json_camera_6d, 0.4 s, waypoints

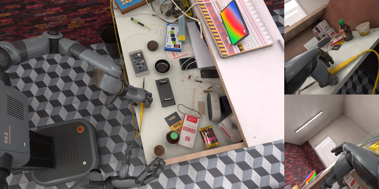R 3 194 694, 44 -87 22, 79 26 -56, 96, tips 17 -13 122, 29 106 124, 6 107 125, -18 107 121. L -3 49 1056, 21 41 89, -97 0 23, 42, tips 17 -18 123, 26 -76 124, 6 -75 124, -15 -76 121. Camera 1033, -1 -34 -94
{"right": {"position": [0.003, 0.194, 0.694], "rotation": [-0.433, -0.417, -0.799, 0.788, 0.256, -0.560], "gripper": 0.096, "thumb": [0.017, -0.013, 0.122], "index": [0.029, 0.106, 0.124], "middle": [0.006, 0.107, 0.125], "ring": [-0.018, 0.107, 0.121]}, "left": {"position": [-0.003, 0.049, 1.056], "rotation": [-0.095, 0.911, -0.401, -0.972, 0.002, 0.235], "gripper": 0.042, "thumb": [0.017, -0.018, 0.123], "index": [0.026, -0.076, 0.124], "middle": [0.006, -0.075, 0.124], "ring": [-0.015, -0.076, 0.121]}}

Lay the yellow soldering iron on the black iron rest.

{"right": {"position": [0.004, 0.194, 0.694], "rotation": [-0.432, -0.417, -0.800, 0.788, 0.256, -0.560], "gripper": 0.096, "thumb": [0.017, -0.013, 0.122], "index": [0.029, 0.106, 0.124], "middle": [0.006, 0.107, 0.125], "ring": [-0.018, 0.107, 0.121]}, "left": {"position": [-0.003, 0.050, 1.059], "rotation": [-0.095, 0.911, -0.401, -0.972, 0.003, 0.236], "gripper": 0.029, "thumb": [0.017, -0.023, 0.123], "index": [0.026, -0.069, 0.124], "middle": [0.006, -0.067, 0.124], "ring": [-0.015, -0.067, 0.121]}}
